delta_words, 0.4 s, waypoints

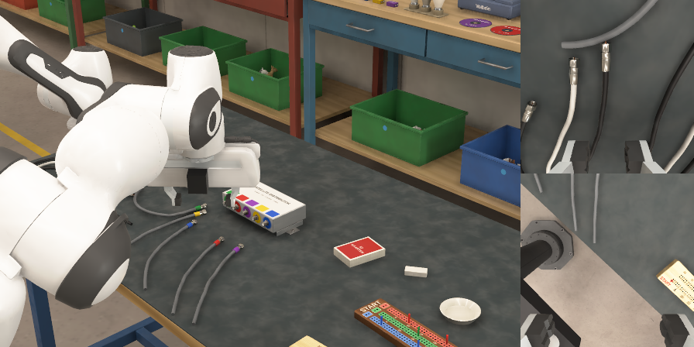R -121 699 1345, 0 99 11, 100 1 -7, 80. L -400 880 1910, 5 100 -1, -43 1 -90, 26. Camera 968, -1 44 90, 100 3 0

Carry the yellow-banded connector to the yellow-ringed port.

R right 1 L left 43 down 16 away 28 tipnear 1 cw 8 tipleft 1
